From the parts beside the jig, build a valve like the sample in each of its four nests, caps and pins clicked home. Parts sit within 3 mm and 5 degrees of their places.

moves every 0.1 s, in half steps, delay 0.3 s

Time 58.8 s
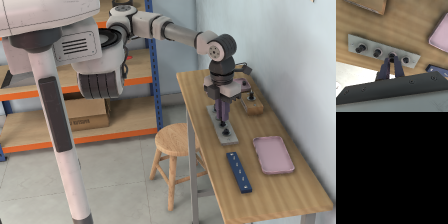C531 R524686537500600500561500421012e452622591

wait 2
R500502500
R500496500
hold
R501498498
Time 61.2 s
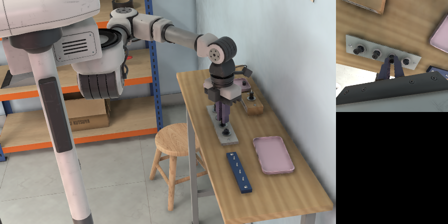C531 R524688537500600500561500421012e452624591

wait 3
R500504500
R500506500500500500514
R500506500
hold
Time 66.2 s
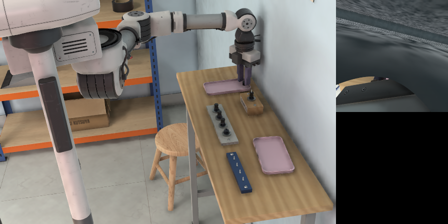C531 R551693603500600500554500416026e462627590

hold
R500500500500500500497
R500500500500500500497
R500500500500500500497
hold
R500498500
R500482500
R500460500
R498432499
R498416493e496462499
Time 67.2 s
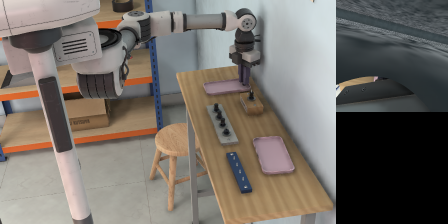C531 R551692603500600500554500416012e462627590

R490422467500498500500e484466501
R480442437e473474502
R474470415500498500500
R469492404500498500500
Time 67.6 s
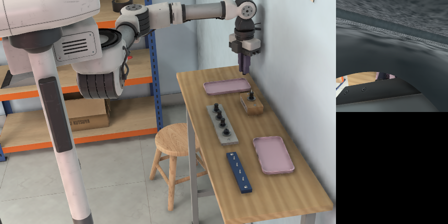C531 R550679603500600500554500416012e461621590

R467502400499498502500
R467502400499496502500
R469500399
R469500399
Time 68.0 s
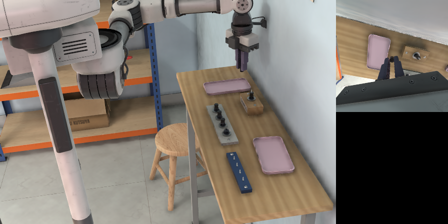C531 R544672584500600501556500417012e454617591

R469502399500498500500
R469502399500496500500
R469502399497496500500
R467502400
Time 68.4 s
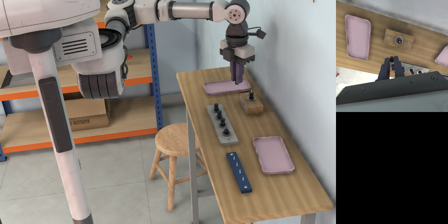C531 R537671562500600501557501418012e452615591

R467502400497498500500
R469504404
R477522425500498500500
R484538448
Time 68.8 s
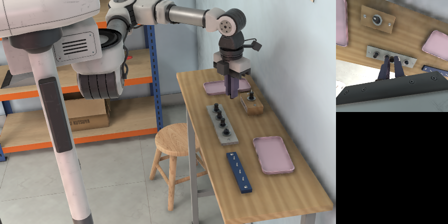C531 R531672543500600500559500419012e454614590

R492538474
R497530490
hold
R500504500
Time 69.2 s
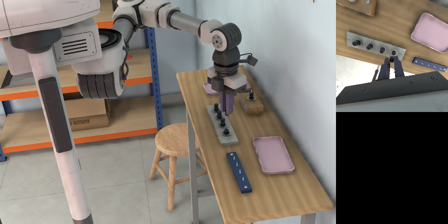C531 R526676527500600501560501420012e461614589

hold
hold
hold
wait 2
R497518500500500500494e498516503
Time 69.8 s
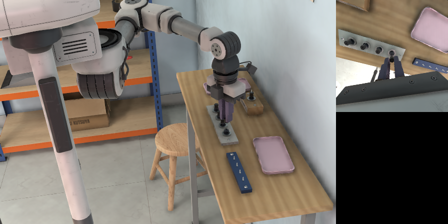C531 R526680526500600500560500420012e462616589

R496532499500500500494
R498530499500500500494
R502518501
R503510502
R503508502
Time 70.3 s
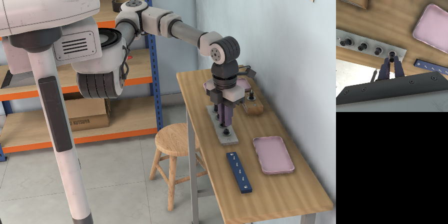C531 R525684525500600500560500420012e462619590

R502508501
R500508500
hold
hold
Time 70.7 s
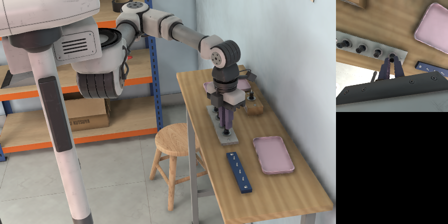C531 R526686526500600500560500420012e462620590

R500502500
R498496499
R500494497
R500498497
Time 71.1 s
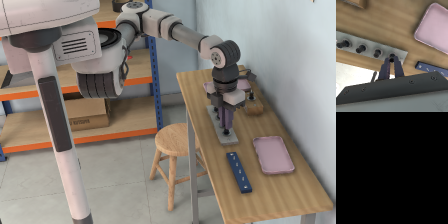C531 R526686526500600500560500420012e462620590

R501506498
R500512500
R500508500
hold
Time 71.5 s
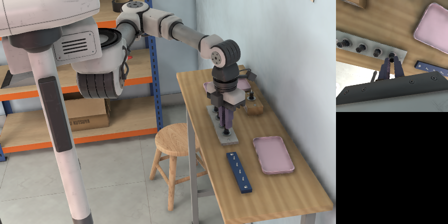C531 R526686525500600500560500420012e462620590

hold
R500516500
R500526500
R500526500
hold
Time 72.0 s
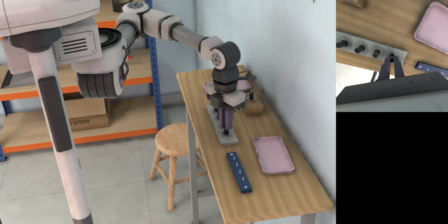C531 R525687525500600500560500420012e462620590

hold
hold
hold
R500506500
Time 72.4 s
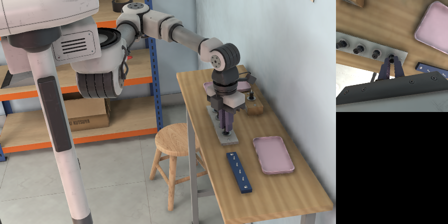C531 R526688525501600501560500420012e463621590

R500496500
R500494500499500502500
hold
hold
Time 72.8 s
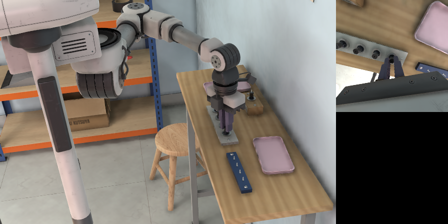C531 R526688525500600500560500420012e463621590

R500498500
hold
hold
hold
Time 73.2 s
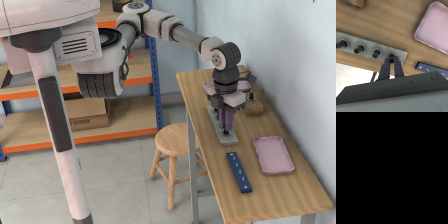C531 R526688525500600500560500420012e462620590

R500504500
R500508500500500500514
hold
hold
hold
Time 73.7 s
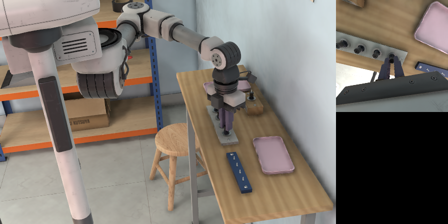C531 R526688525500600500560500420012e462621590

hold
hold
R500480500
R500460493
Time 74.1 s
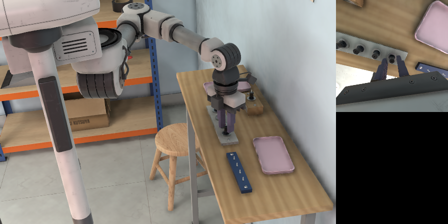C531 R526688525500600500560500420026e463621590

R503456462
R507464428500500500489
R509480402
R509494394e606500459
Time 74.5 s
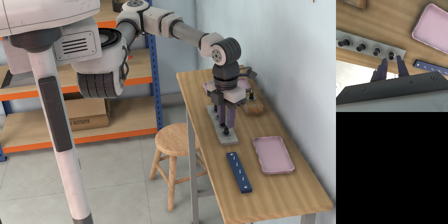C531 R526682522500600500560500420026e465617589

R509504404e595504457
R509512422e576508462
R503520452e545512476
R500524480e519512492
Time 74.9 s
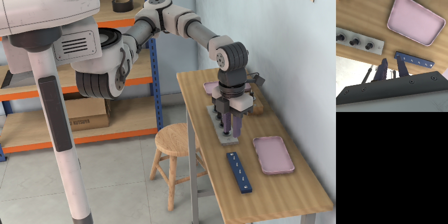C531 R528680501500600501560501420015e486616581

R499516494e505506496
R501506498
hold
hold
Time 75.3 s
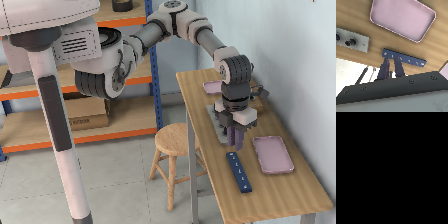C531 R528684495500600500560501420015e492617577

hold
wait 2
R499518502
R499536502
R499538502
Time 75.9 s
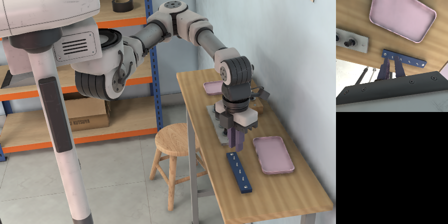C531 R529684495500600500560500420015e492617577

R500528500
R498516499
hold
R500500500
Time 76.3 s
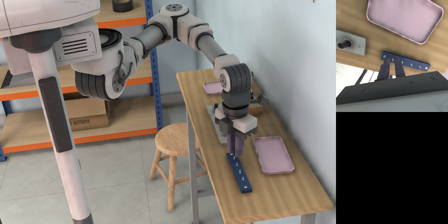C531 R528689495500600500560500420015e493620577

R500500500500500500497
hold
R500500500
hold
R500500500500500500497
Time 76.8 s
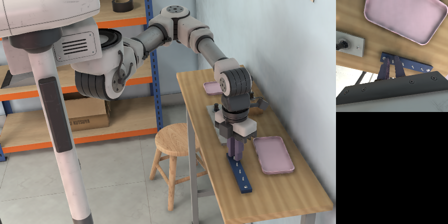C531 R528691495500600500560500420015e493621577

hold
R500500500500500500497
hold
R499500502500500500497
